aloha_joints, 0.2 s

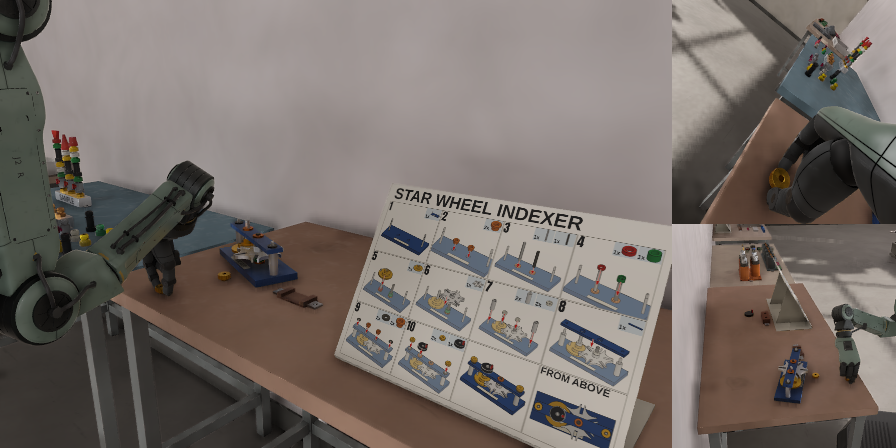R joints -30 -7 123 36 -102 -62, 301 273 19, 0 0 -100, -25 97 0, 13, tips 19 34 149, 20 80 150, 8 52 90, -13 48 80. Torso joints 677. Base. Camera 107 -821 442, 47 84 -27, 87 -49 -1
[-0.531, -0.115, 2.141, 0.634, -1.775, -1.082, 0.11, 0.019, 0.034, 0.149, 0.020, 0.080, 0.150, 0.008, 0.052, 0.090, -0.013, 0.048, 0.080, 0.677, 0.000, 0.000, 0.000]

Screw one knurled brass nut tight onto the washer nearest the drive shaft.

[-0.532, -0.114, 2.140, 0.632, -1.775, -1.082, 0.06, 0.019, 0.038, 0.149, 0.020, 0.075, 0.150, 0.008, 0.053, 0.089, -0.013, 0.048, 0.079, 0.677, 0.000, 0.000, 0.000]
